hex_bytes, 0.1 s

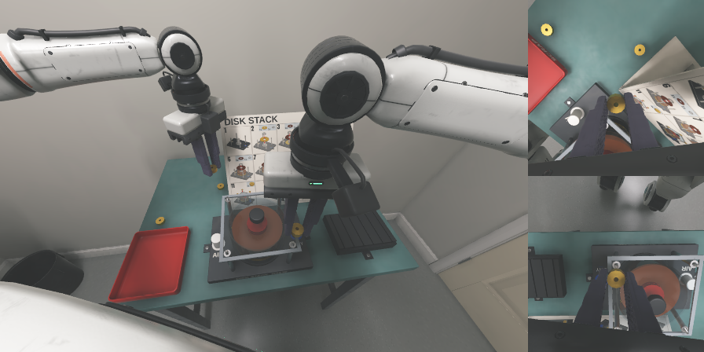R 65 310 171, 0 100 0, -100 0 3, 24. L -141 318 354, -1 100 1, 48 0 88, 25. Base. Head 15 45. Camera 1367, 0 71 71, 100 0 0

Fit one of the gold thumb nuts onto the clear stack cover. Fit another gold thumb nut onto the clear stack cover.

800800800800800800FE273A7817BE7FD7FB713FF1800800800800800
